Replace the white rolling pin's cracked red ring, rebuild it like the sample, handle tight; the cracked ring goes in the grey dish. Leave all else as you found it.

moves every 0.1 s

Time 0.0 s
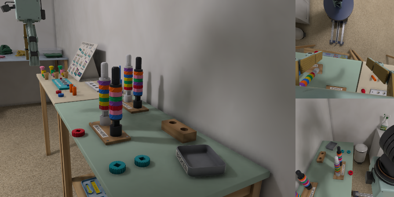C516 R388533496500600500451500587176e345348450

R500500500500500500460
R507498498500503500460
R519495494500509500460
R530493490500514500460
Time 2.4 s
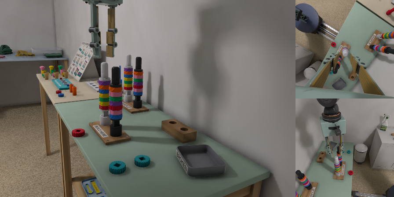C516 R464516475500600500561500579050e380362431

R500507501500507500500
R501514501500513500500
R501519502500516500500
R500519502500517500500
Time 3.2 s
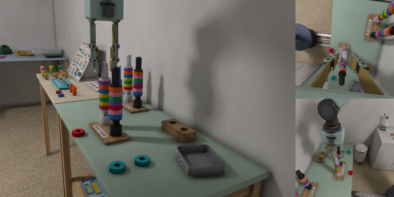C516 R465531475500600500590500544050e385369435

R501508500500508500500
hold
R500499500500500499500
R500500500500500499460
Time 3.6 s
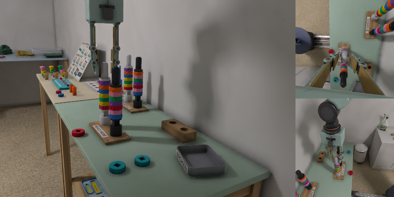C516 R465532475500600500592500540050e386370435

R500500501500500500460
R500500500500500500460
R500500500500500500460
R500500500500500500466
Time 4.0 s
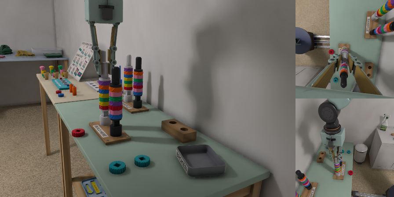C516 R465532475500600500592500540027e386370435

hold
hold
hold
R501499501500483500500
R501499501500466500500
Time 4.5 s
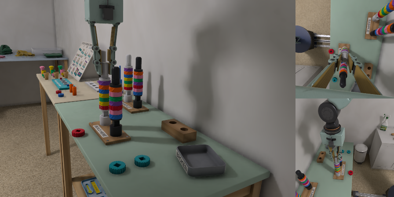C516 R465532475500600500590500543026e386370435

R501499501500459500500
R501499501500459500500
R501499501500460500500
R501499501500460500500
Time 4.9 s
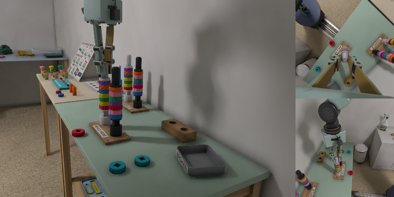C516 R465532476500600500543500590026e386370435

R501499501500459500500
R501499501500459500500
R501499500500459500500
R501499501500459500500
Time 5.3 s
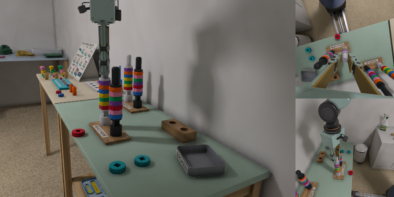C516 R465532475500600500482500598026e386370435

R501499501500460500500
R501499501500460500500
R501499500500460500500
R501499501500459500500
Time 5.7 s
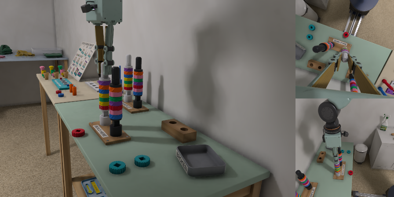C516 R465532476500600500429500570026e386370435

R501499501500459500500
R501499501500460500500
R501499500500460500500
R501499500500459500500
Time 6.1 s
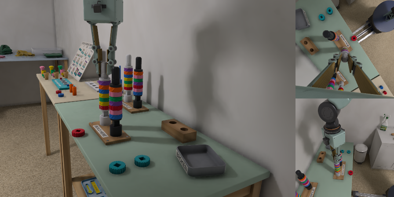C516 R465532476500600500401500516026e386370435

R501499501500459500500
R501499501500460500500
R501499501500460500500
R501499500500460500500
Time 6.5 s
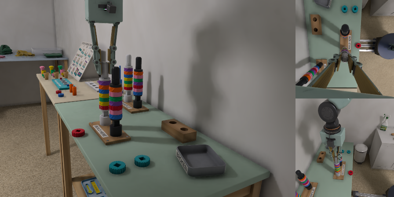C516 R465532476500600500410500456026e386370435

R501499500500460500500
R501499500500459500500
R501499501500459500500
R501499501500460500500
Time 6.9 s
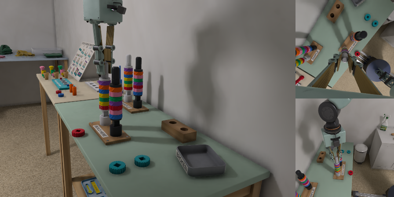C516 R465532476500600500453500412026e386369435

R501499501500460500500
R501499500500459500500
R501499500500459500500
R501499501500466500510
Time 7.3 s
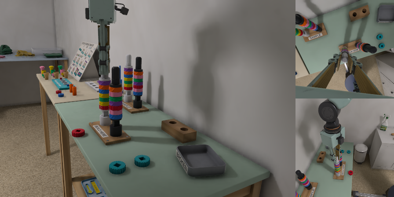C516 R465532475500600500505500400026e386369435

R501499501500482500500
hold
hold
hold
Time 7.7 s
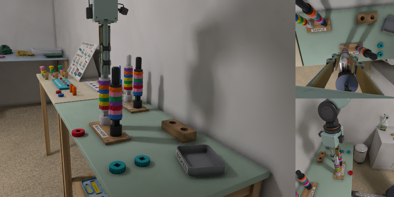C516 R465531476500600500528500404037e386369435

hold
R500500500500506500500
R500500500500522500500
R500500500500536500500
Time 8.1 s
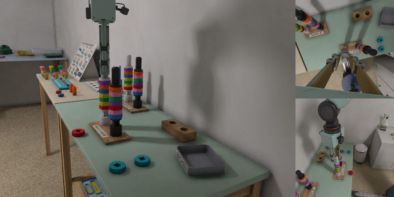C516 R465532476500600500506500400037e386369435

R500500500500540500500
R500500500500540500500
R500500500500540500500
R500500500500540500500
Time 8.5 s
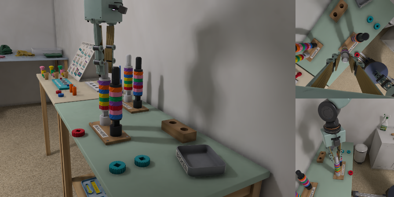C516 R465532476500600500446500416037e386369435

R500500500500540500500
R500500500500540500500
R500500500500540500500
R500500500500540500500
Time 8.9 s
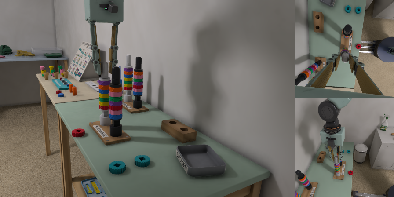C516 R465532476500600500407500463037e386369435

R500500500500540500500
R500500500500540500500
R500500500500540500500
R500500500500539500500
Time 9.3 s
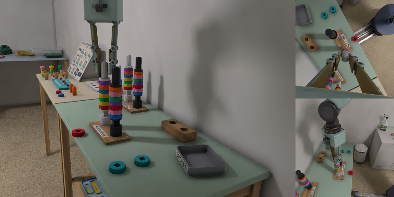C516 R465532476500600500403500523037e386369435

R500500500500539500500
R500500500500540500500
R500500500500540500500
R500500500500540500500
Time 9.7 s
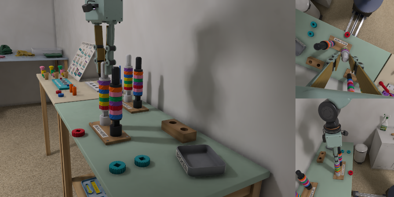C516 R465532476500600500434500575037e386369435

R500500500500540500500
R500500500500540500500
R500500500500540500500
R500500500500540500500
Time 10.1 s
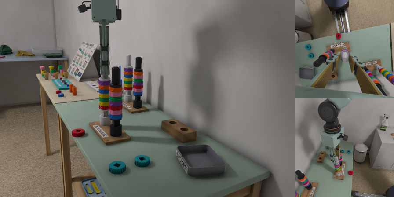C516 R465532476500600500490500600037e386369435

R500500500500540500500
R500500500500540500500
R500500500500540500500
R500500500501540500500
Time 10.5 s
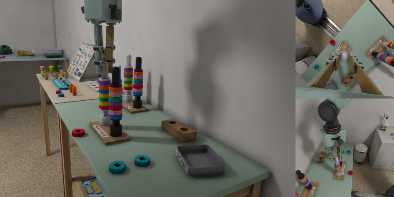C516 R465532476500600500550500586037e386370435

R500500500501539500500
R500500500500539500500
R500500500500540500500
R500500500500540500500
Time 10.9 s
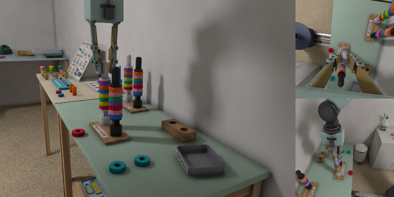C516 R465532476500600500591500542037e386369435

R500500500500540500500
R500500501500539500500
R500500500500526500500
R500500500500510500500
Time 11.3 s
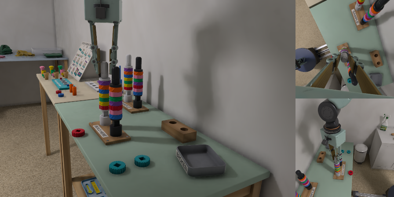C516 R465532476500600500600500496037e386369435

hold
R500500500500499500463
hold
hold
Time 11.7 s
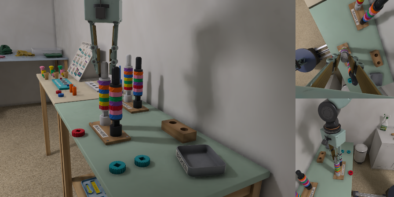C516 R465532476500600500600500496034e386370435

hold
hold
hold
hold
hold
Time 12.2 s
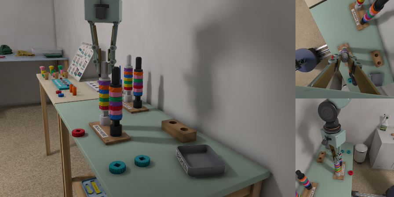C516 R465532476500600500600500496026e386370435

R501500500500483500500
R501500500500466500500
R501500500500460500500
R501500500500459500500
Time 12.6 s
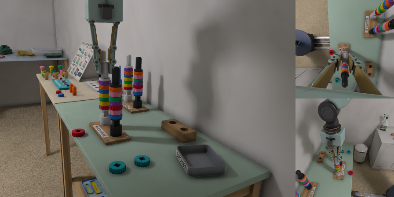C516 R465532476500600500593500536026e386370435

R501500500500459500500
R501500500500460500500
R502500500500460500500
R502500500500459500500
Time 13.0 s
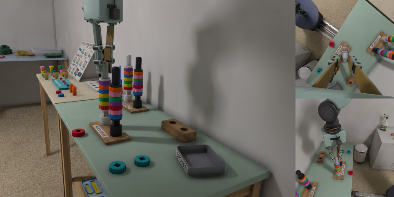C516 R464532476500600500548500587026e386369435

R502500500500459500500
R502500500500459500500
R502500501500459499500
R502500501500459499500
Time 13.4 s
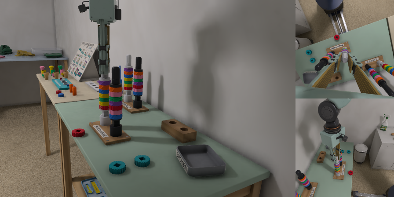C516 R464531475500600500488500599026e386369435

R502500501500460499500
R502500501500460500500
R502500501500459500500
R502500501501459499500
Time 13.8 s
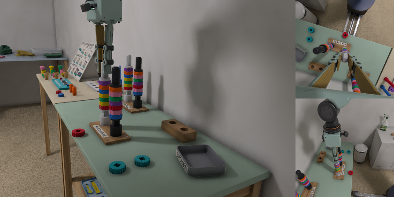C516 R464531475499600499433500574026e386370435

R502500501501459499500
R502500501501459499500
R502500501500459500500
R501500501500460500500
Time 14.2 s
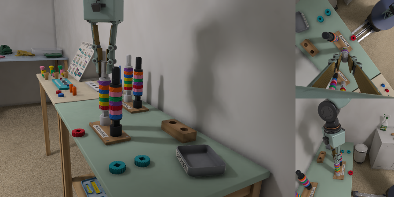C516 R465531475500600500404500529026e386370435

R501500501501459500500
R501500501501459500500
R501500501501459500500
R501500501500460500500
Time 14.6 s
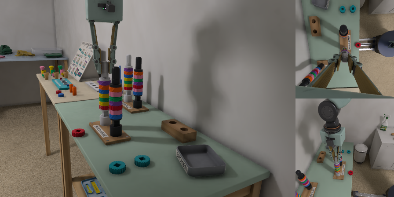C516 R465531475500600500408500460026e386369435

R501499501500460500500
R501499501500459500500
R501499501500459500500
R501499501500459500500
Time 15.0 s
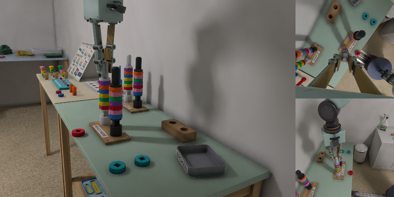C516 R465531475500600500448500415026e385369435

R501499501500459500500
R501499501500459500500
R500499501500460500500
R500499501500460500500
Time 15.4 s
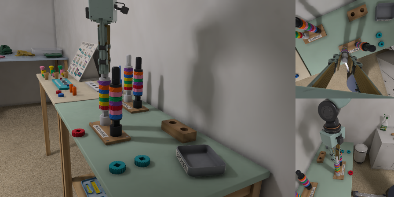C516 R465531476500600500507500400026e385369435

R501499501500469500510
R501500500500485500500
hold
R500500500
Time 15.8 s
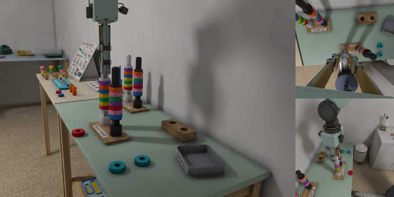C516 R465531476500600500529500404037e385369435

R500500500500510500500
R500500500500526500500
R500500500500537500500
R500500500500540500500
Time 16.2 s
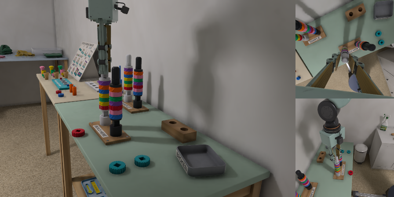C516 R465531476500600500495500400037e385369435

R500500500500540500500
R500500500500540500500
R500500500500540500500
R500500500500540500500
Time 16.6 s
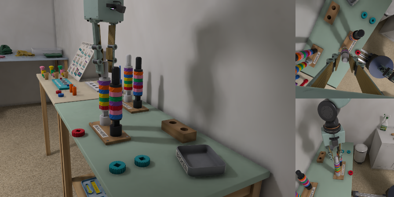C516 R465531476500600500438500422037e386369435

R500500500500540500500
R500500500500540500500
R500500500500540500500
R500500500500540500500
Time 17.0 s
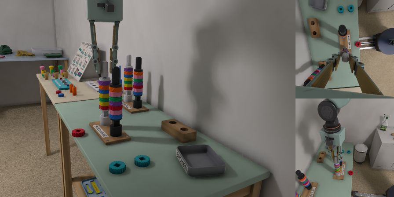C516 R465531476500600500402500480037e386369435

R500500500500540500500
R500500500500540500500
R500500500500540500500
R500500500500540500500
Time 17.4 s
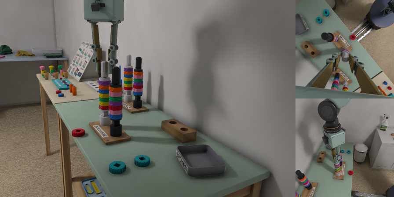C516 R465531476500600500406500534037e386369435

R500500500500540500500
R500500500500540500500
R500500500500540500500
R500500500500540500500
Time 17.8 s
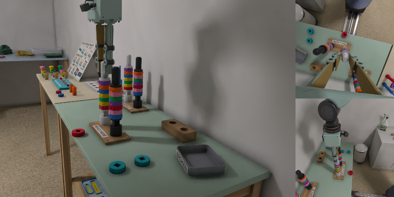C516 R465531476500600500450500586037e386369435

R500500500500540500500
R500500500500540500500
R500500500500539500500
R500500500500539500500
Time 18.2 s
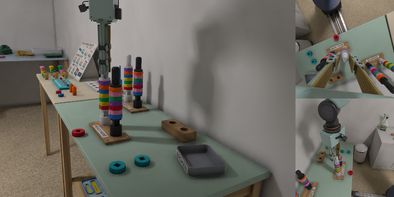C516 R465531476500600500509500600037e385369435

R500500500500540500500
R500500501500540500500
R500500501500540500500
R500500500500540500500
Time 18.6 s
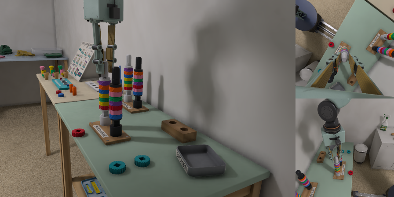C516 R465531476500600500565500576037e385369435

R500500499500540500500
R500500500500540500500
R500500500500540500500
R500500500500540500500
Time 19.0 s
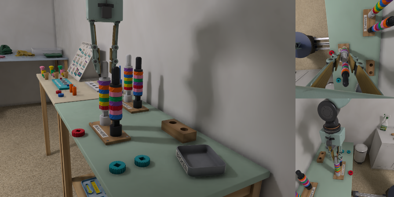C516 R465531476500600500597500524037e386369435

R500500500500537500500
R500500500500523500500
hold
hold
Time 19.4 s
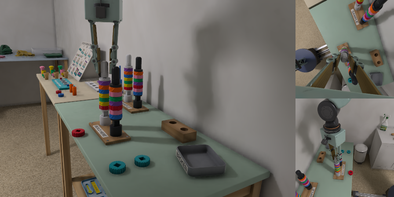C516 R465531476500600500600500496037e386369435

R500500500500499500463
hold
hold
hold
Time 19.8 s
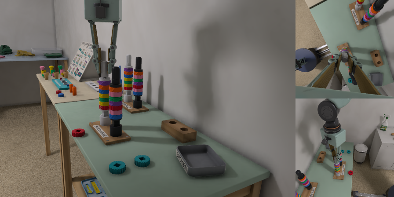C516 R465531476500600500600500496026e386369435

hold
hold
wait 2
R501499500500483499500
R501499500500466499500
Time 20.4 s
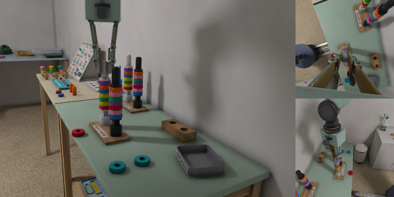C516 R465531476500600500599500514026e385369435

R501499501500460500500
R501499501500459500500
R501499500501459500500
R501499500500459500500
